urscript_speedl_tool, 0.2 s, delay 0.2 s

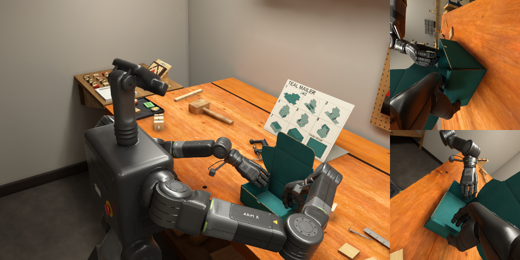R 347 848 1016, 0 100 0, -48 0 87, 27, tips 15 26 124, 21 68 125, 4 68 125, -13 68 122, -27 70 109. L 264 885 1213, 59 74 32, -51 3 86, 11, tips 15 -37 122, 21 -61 124, 4 -64 124, -12 -63 122, -28 -65 109. Base. Camera 934, 0 46 89, 100 0 0

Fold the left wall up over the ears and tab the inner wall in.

speedl(in_tool([-0.002, 0.001, 0.001, 0.00, 0.00, 0.00]), a=5) # right
rq_move(185) # right
set_thumb([0.000, 0.000, 0.000]) # right
set_index([0.000, 0.000, 0.000]) # right
set_middle([0.000, 0.000, 0.000]) # right
set_ring([0.000, 0.000, 0.000]) # right
set_little([0.000, 0.000, 0.000]) # right
speedl(in_tool([0.022, 0.024, 0.024, -0.26, -0.15, 0.25]), a=5) # left
rq_move(181) # left
set_thumb([-0.001, 0.049, 0.006]) # left
set_index([0.003, -0.054, 0.002]) # left
set_middle([0.000, -0.036, 0.003]) # left
set_ring([0.000, -0.045, 0.000]) # left
set_little([0.002, -0.057, 0.000]) # left
set_base([0.000, 0.000, 0.00])
